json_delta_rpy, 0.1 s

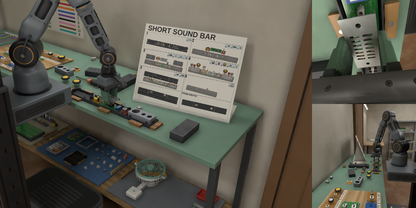R 281 -235 56, -1 0 -100, -100 -3 1, 39. Base. Camera -631 -1153 695, 72 52 -46, 60 -80 4

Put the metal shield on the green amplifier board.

{"arm": {"position": {"x": -0.4, "y": 0.0, "z": -0.7}, "rotation": {"roll": 0.1, "pitch": -0.1, "yaw": -0.2}, "grip": 0.00}}
